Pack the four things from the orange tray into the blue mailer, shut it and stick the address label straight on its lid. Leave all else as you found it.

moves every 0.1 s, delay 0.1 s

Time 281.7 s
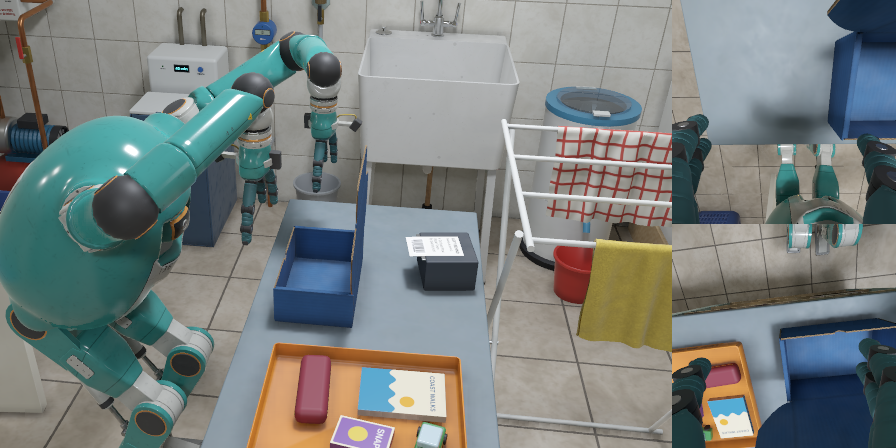C531 R469669536500600500518500598126t500425646i512574647m488574647e428631479 L498683615500600500482500402126t500575645i512426647m488426647e480637685

hold
L500494500
L500485500
L500477500
L500472500
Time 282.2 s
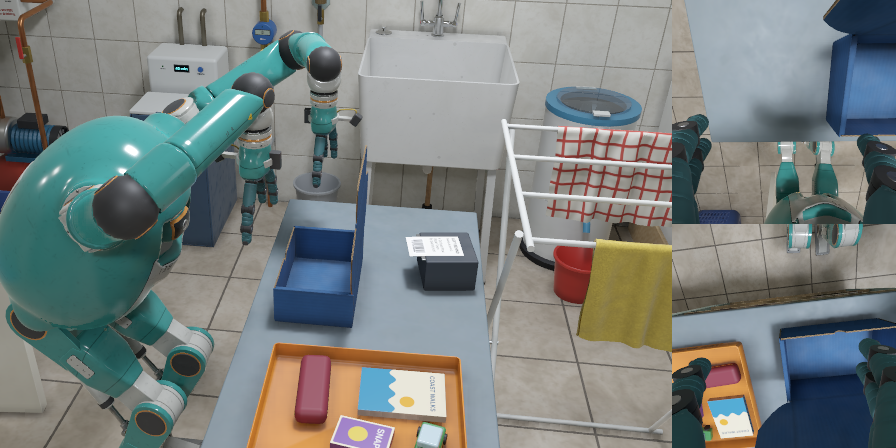C531 R469669536500600500518500598126t500425646i512574647m488574647e428631479 L498677615500600500482500402126t500575645i512426647m488426647e480636684

L500473500
L500479500
L500487500
hold
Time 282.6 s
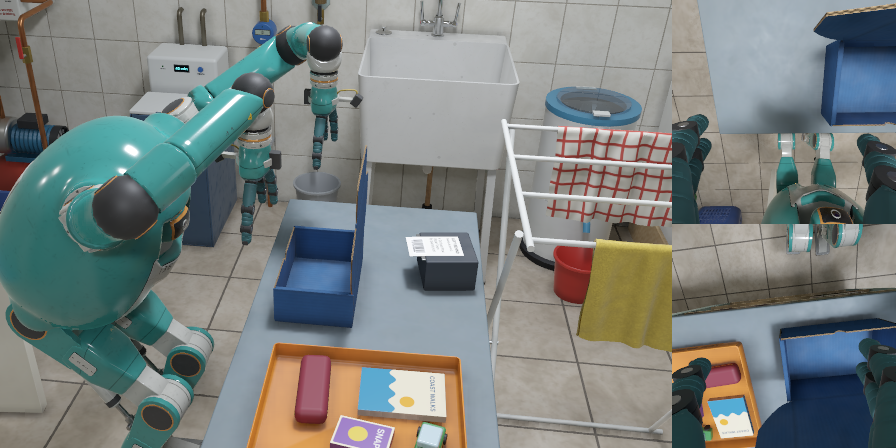C531 R469669536500600500518500598126t500425646i512574647m488574647e428631479 L498668615500600500482500402126t500575645i512426647m488426647e479633682

hold
hold
B501498501
B504492503
B508484505
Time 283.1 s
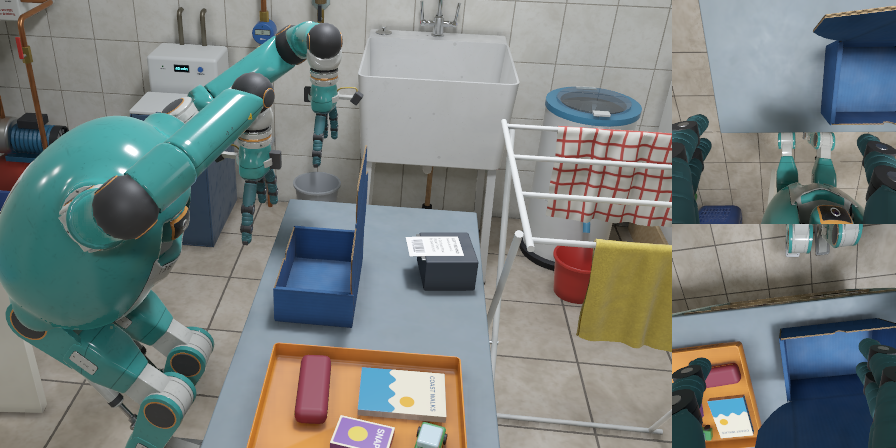C531 R470669536500600500517500598126t500425646i512574647m488574647e429631477 L498668615500600500482500402126t500575645i512426647m488426647e479633681

B512477507
B514472509
B516469511
B516468512
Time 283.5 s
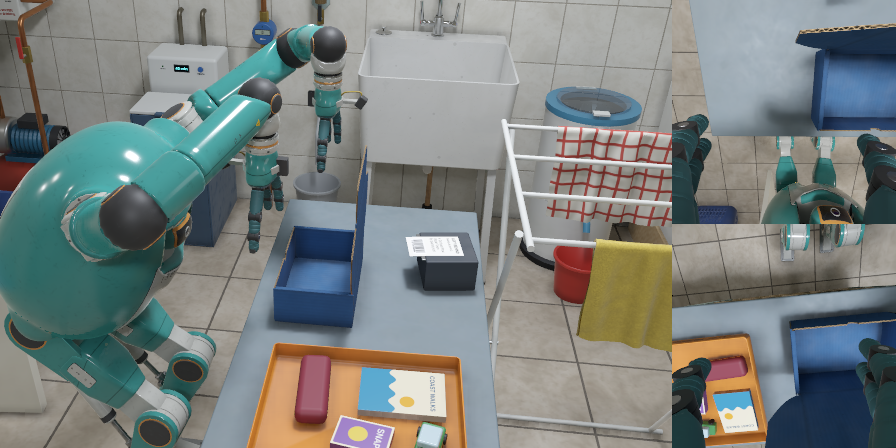C531 R475669527500600500515500599126t500425646i512574647m488574647e436631467 L501668606500600500485500401126t500575645i512426647m488426647e481633672

B516469511
B514472509
B511478507
B508485505
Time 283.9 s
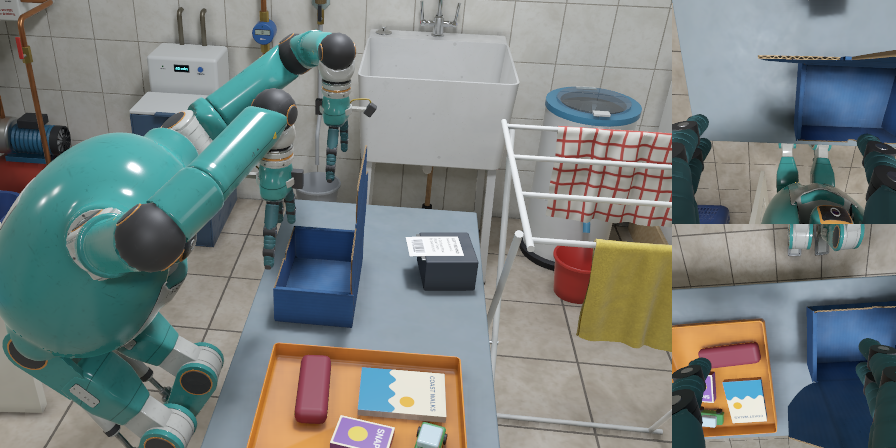C531 R481669516500600500512500599126t500425646i512574647m488574647e444631455 L505668596500600500488500401126t500575645i512426647m488426647e482633662

B504493503
hold
hold
hold
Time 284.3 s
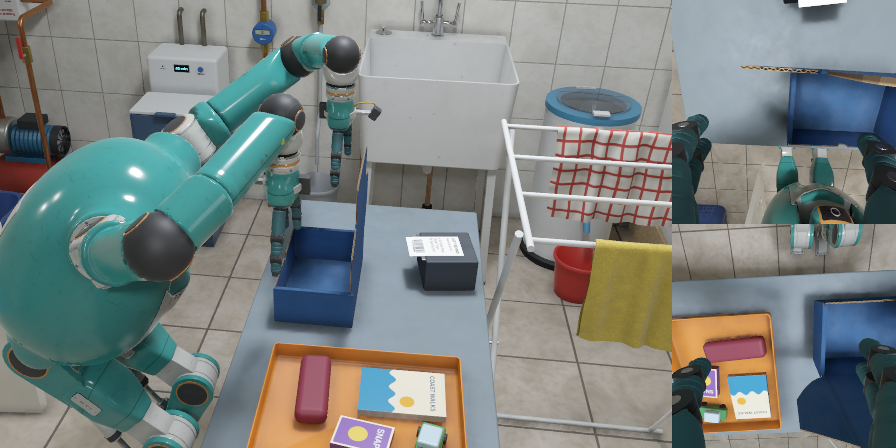C531 R483669514500600500511500599126t500425646i512574647m488574647e445632454 L506668594500600500488500401126t500575645i512426647m488426647e483633660

hold
hold
hold
R501504497500495500500t500501500i500499500m500499500 L501500512
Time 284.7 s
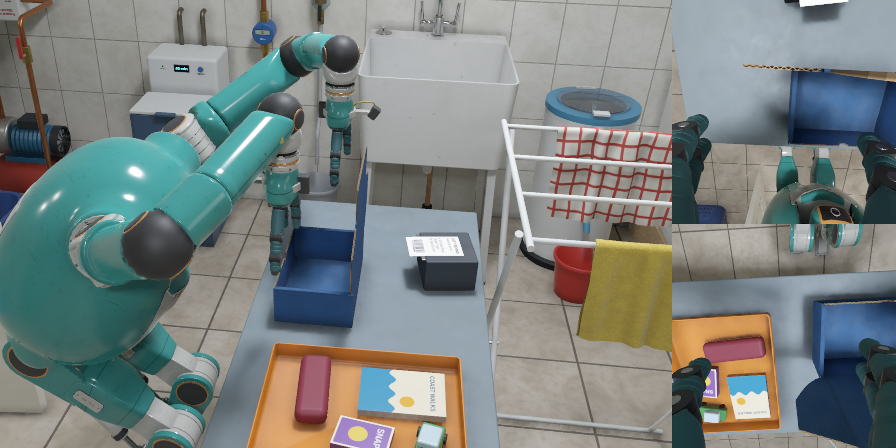C531 R482669514500600500511500599126t500425646i512574647m488574647e445631454 L506668594500600500488500401126t500575645i512426647m488426647e483633660

R503509493500490500500t500510500i500490500m500490500 L503500525
R505513491500486500500t500512500i500488500m500488500 L504500537
R506515490500483500500t500511499i500489499m500489499 L505500543
R506517488500482500500t500508499i500490499m500490499 L505500545
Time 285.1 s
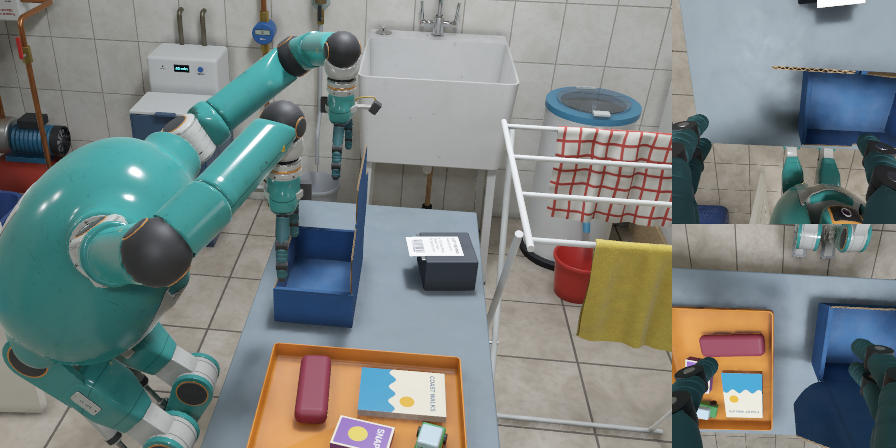C531 R484673511500600500495500600110t500436646i512563647m488563647e444635451 L508668606500600500488500401126t500575645i512426647m488426647e478636671

R506517488500482500500t500506500i500489500m500489500 L505500542e482507526
R506516488500482500500t500506500i500488500m500488500 L504500533
R506516488500482500500t500506500i500495500m500495500 L503499524
R506517487500481500500t500507500i500495500m500495500e494507493 L501500512
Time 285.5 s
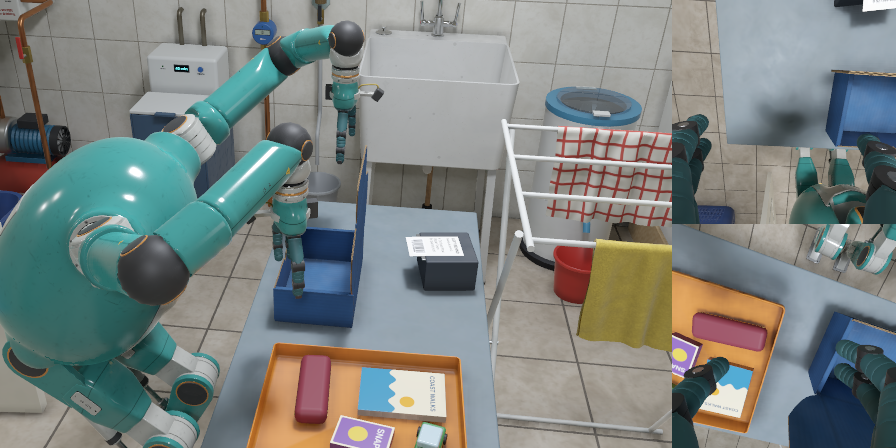C531 R486680506500600500468500595089t500444646i512550647m488550647e443640448 L509668622500600500488500401126t500575645i512426647m488426647e472639680

R506517487500481500500t500508500i500496500m500496500 L500500504
R506516488500482499500t500500501 L500500500
R506517488500482500500t500512500i500487499m500487499
R506517488500482500500t500503500i500499500m500499500
